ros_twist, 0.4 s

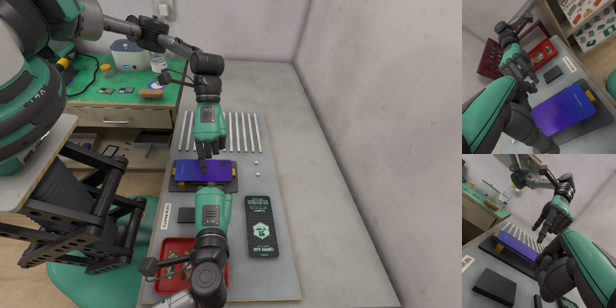R 433 -69 69, -1 64 -77, 0 77 64, 0, tips 21 44 80, 18 47 124, 6 44 74, -10 40 66, -22 39 60. L 422 41 104, 2 -2 -100, -5 100 -2, 70, tips 15 12 123, 15 -102 125, 6 -43 74, -10 -40 66, -22 -39 59. Base. Camera 457 -335 538, 6 65 -75, 100 -2 6

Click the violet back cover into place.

right_twist: {linear: {x: -0.016, y: 0.134, z: 0.000}, angular: {x: 0.00, y: 0.00, z: -0.02}}
right_gripper: {position: 0.000}
right_thumb: {thumb_x: 0.000, thumb_y: 0.000, thumb_z: 0.000}
right_index: {index_x: 0.000, index_y: 0.000, index_z: 0.000}
right_middle: {middle_x: 0.000, middle_y: 0.000, middle_z: 0.000}
right_ring: {ring_x: 0.000, ring_y: 0.000, ring_z: 0.000}
right_little: {little_x: 0.000, little_y: 0.000, little_z: 0.000}
left_twist: {linear: {x: 0.013, y: 0.171, z: 0.058}, angular: {x: 0.03, y: 0.01, z: -0.05}}
left_gripper: {position: 0.070}
left_thumb: {thumb_x: 0.000, thumb_y: 0.000, thumb_z: 0.000}
left_index: {index_x: 0.000, index_y: 0.000, index_z: 0.000}
left_middle: {middle_x: 0.000, middle_y: 0.000, middle_z: 0.000}
left_ring: {ring_x: 0.000, ring_y: 0.000, ring_z: 0.000}
left_little: {little_x: 0.000, little_y: 0.000, little_z: 0.000}
cmd_vel: {linear: {x: 0.000, y: 0.000}, angular: {z: 0.000}}
